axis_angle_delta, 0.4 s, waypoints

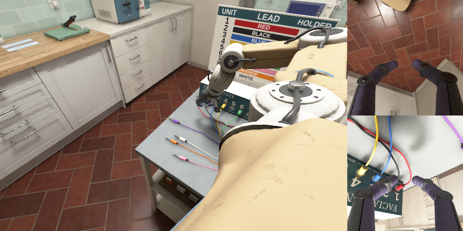R 275 -634 95, 29 -34 -89, 76 65 0, 24, tips 0 -21 146, 0 20 147. L 325 294 188, 8 5 -100, -51 86 0, 25, tips 0 21 146, 0 -20 147. Base. Head -55 44. Camera 65 -69 587, 41 -59 -70, -82 -57 0

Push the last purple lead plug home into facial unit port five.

right position: 4.2 5.5 -0.7; rotation: 0.00 0.00 1.00 25.0; gripper: 2.4; index: 0.0 0.0 0.0
left position: 0.0 0.0 0.0; index: 0.0 0.0 0.0
base: 0.0 0.0 0.0
head: 0.1 0.0
